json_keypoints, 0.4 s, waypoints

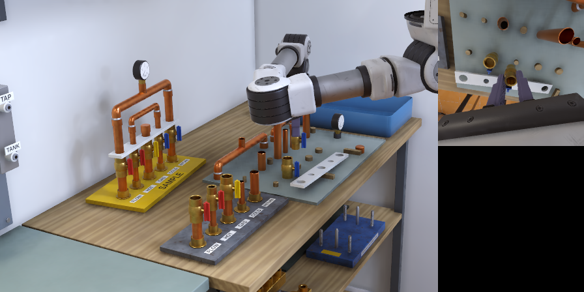R 620 -119 123, 0 0 -100, 43 -91 0, 21. Base. Camera -157 1541 756, 49 -80 -34, -86 -51 -4
{"arm": {"points": [619.1, -118.4, 243.4, 610.9, -100.2, 123.3, 628.4, -137.4, 123.5]}, "base": [0.0, 0.0, 0.000]}

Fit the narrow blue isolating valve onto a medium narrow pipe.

{"arm": {"points": [619.8, -11.6, 282.2, 615.8, -2.9, 162.2, 624.4, -21.1, 162.2]}}
